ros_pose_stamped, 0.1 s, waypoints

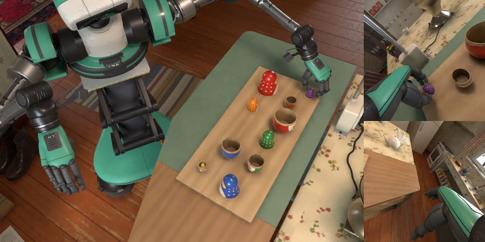R 577 -187 1036, 0 0 -100, 100 0 0, 96, tips 15 -12 123, 21 106 124, 4 106 125, -13 107 122, -28 104 102. L 453 672 822, 0 -1 -100, -93 -38 0, 32, tips 15 -23 125, 24 -71 126, 6 -71 125, -10 -40 66, -22 -39 60. Camera 1080 -20 1774, -58 16 -80, 35 93 -7
right_pose: {position: {x: 0.5773, y: -0.1868, z: 1.0361}, orientation: {x: 0.707, y: 0.707, z: 0.000, w: 0.000}}
right_gripper: {position: 0.0960}
right_thumb: {thumb_x: 0.0149, thumb_y: -0.0120, thumb_z: 0.1231}
right_index: {index_x: 0.0211, index_y: 0.1056, index_z: 0.1242}
right_middle: {middle_x: 0.0039, middle_y: 0.1063, middle_z: 0.1253}
right_ring: {ring_x: -0.0125, ring_y: 0.1067, ring_z: 0.1216}
right_little: {little_x: -0.0281, little_y: 0.1043, little_z: 0.1022}
left_pose: {position: {x: 0.4534, y: 0.6717, z: 0.8219}, orientation: {x: 0.830, y: -0.557, z: 0.005, w: 0.005}}
left_gripper: {position: 0.0324}
left_thumb: {thumb_x: 0.0154, thumb_y: -0.0234, thumb_z: 0.1247}
left_index: {index_x: 0.0235, index_y: -0.0708, index_z: 0.1256}
left_middle: {middle_x: 0.0062, middle_y: -0.0708, middle_z: 0.1251}
left_ring: {ring_x: -0.0099, ring_y: -0.0401, ring_z: 0.0663}
left_little: {little_x: -0.0217, little_y: -0.0392, little_z: 0.0598}

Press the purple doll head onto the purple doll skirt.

left_pose: {position: {x: 0.4537, y: 0.6719, z: 0.8195}, orientation: {x: 0.830, y: -0.557, z: 0.005, w: 0.004}}
left_gripper: {position: 0.0230}
left_thumb: {thumb_x: 0.0154, thumb_y: -0.0278, thumb_z: 0.1247}
left_index: {index_x: 0.0235, index_y: -0.0652, index_z: 0.1256}
left_middle: {middle_x: 0.0062, middle_y: -0.0662, middle_z: 0.1251}
left_ring: {ring_x: -0.0101, ring_y: -0.0401, ring_z: 0.0659}
left_little: {little_x: -0.0213, little_y: -0.0396, little_z: 0.0588}
